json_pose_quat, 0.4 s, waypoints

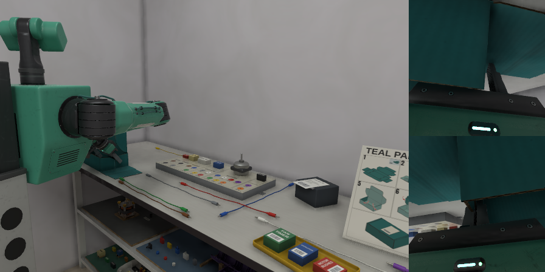R 565 87 822, 59 -25 -77, 39 92 0, 2. L 660 316 802, 53 -23 -81, 40 92 0, 40. Base. Camera -639 -919 1254, 90 39 -19, 40 -92 1
{"right": {"position": [0.565, 0.087, 0.822], "rotation": [0.332, 0.187, 0.922, -0.067], "gripper": 0.002}, "left": {"position": [0.660, 0.316, 0.802], "rotation": [0.299, 0.192, 0.933, -0.061], "gripper": 0.040}, "base": [0.000, 0.000, 0.000]}

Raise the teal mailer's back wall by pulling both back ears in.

{"right": {"position": [0.566, 0.086, 0.819], "rotation": [0.328, 0.187, 0.924, -0.068], "gripper": 0.000}, "left": {"position": [0.660, 0.317, 0.796], "rotation": [0.305, 0.192, 0.931, -0.062], "gripper": 0.000}, "base": [0.000, 0.000, 0.001]}
